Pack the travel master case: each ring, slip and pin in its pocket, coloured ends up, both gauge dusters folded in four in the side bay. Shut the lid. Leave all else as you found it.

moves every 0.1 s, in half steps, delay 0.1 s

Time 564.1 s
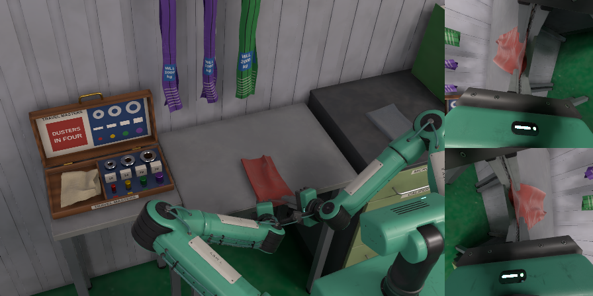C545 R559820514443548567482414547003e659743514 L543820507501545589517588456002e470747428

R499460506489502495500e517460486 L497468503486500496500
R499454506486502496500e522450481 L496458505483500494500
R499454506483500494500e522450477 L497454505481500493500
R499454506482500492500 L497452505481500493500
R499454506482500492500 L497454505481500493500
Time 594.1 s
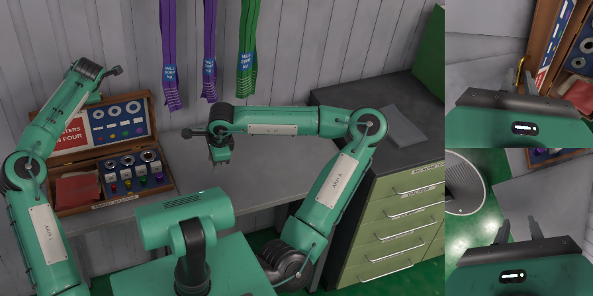C545 R502778509491598516476483596040e599718486 L401760566479581555527559424024e390726446

hold
L500496496501500498497
L500498496
L499498497500500500497
L499498497
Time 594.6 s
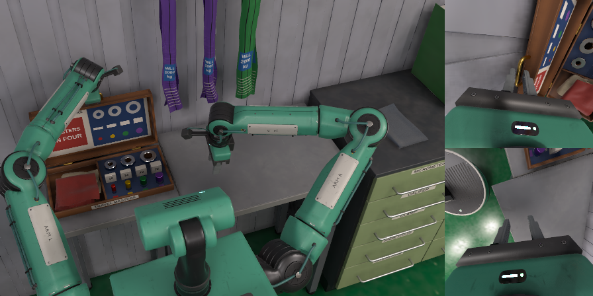C545 R502778509491598516476483596040e599718486 L401760566480581555528559424014e389726446

L500498496500500500497
hold
L499498497500500500497
L499498497
L499500497500500500497
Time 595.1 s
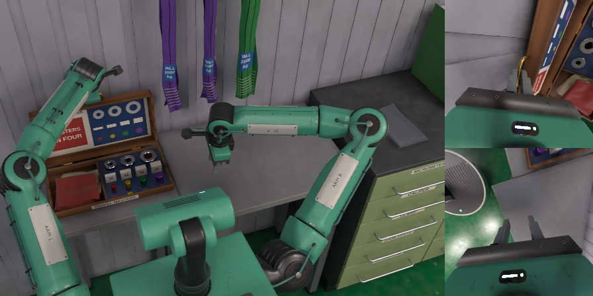C545 R502778509491598516476483596040e599718486 L401760566480581555527559424008e390726446

hold
hold
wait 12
L502498492e503496499
L501498487
L506496478503498499500
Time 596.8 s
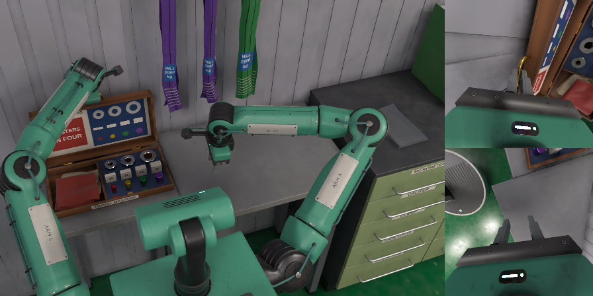C545 R502778509491598515476483596040e599718486 L401760566479581555527559424007e390725445

L507494470504498500500
L509494467504500500500
L510496465504500500500
L511496463504498500500
L511498463504498502500e488480474
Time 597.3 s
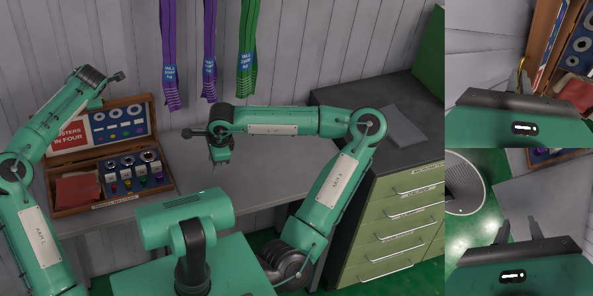C545 R502778509491598515476483596040e599718486 L404759558478578559527563427007e385721439

L511498463504500502500e489482477
L511500463503500499500e486486478
R499496497 L511502463503500499500
L510502465504500502500
L509502467504500502500
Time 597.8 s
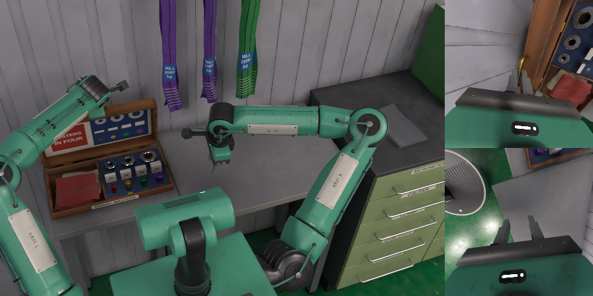C545 R502777509491598515476483596040e599718486 L408758549477575562526566429007e381715432

L507502470
L504502478503500499500
L503500484
L500500491
hold
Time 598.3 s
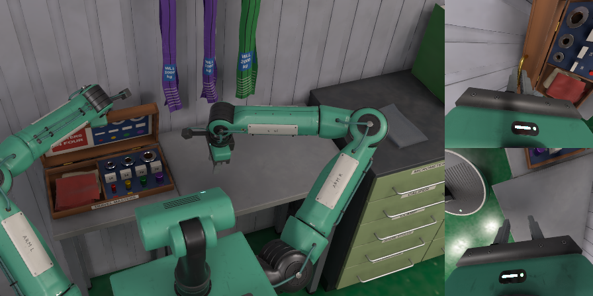C545 R502777509491598515476483596040e599718486 L410759544477574564525568431007e378713427

hold
L499500493500498500500
L502502486502498501500
L505504474504500502500e497490488
L508508464504500502500e493488481
L510512459504500502500e492490479
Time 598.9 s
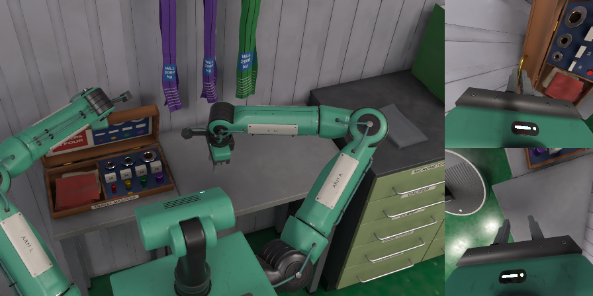C545 R502777509491598515476483596040e599718486 L411760541476572565525569432007e377711425

L511514457506500501500e490490478
L511516457506500501500
L511518457505498503500
R499500497 L510520459505498503500
L510520459505500503500
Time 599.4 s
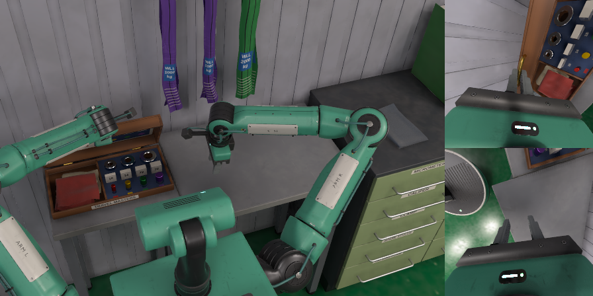C545 R502777509491598515476483596040e599718486 L415764530475568569524573436007e375708419

L510522459504500502500
L510524460504500502500
L510526460505500503500e497496492
L509528462505500503500e500496496
L508528464505500503500
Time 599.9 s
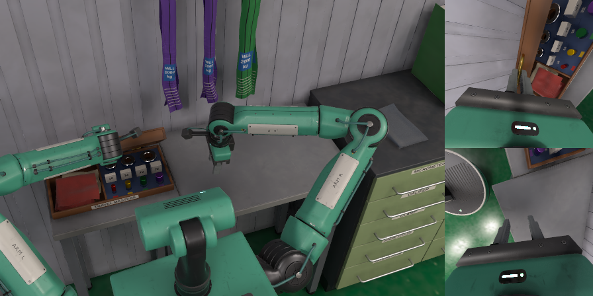C545 R502778509491598515476483596040e599718486 L418770520474564572522577440007e373707415

L507530466505500503500
L507532466505500503500
L507534466505498503500
L506534468505498503500
L507536470505500503500
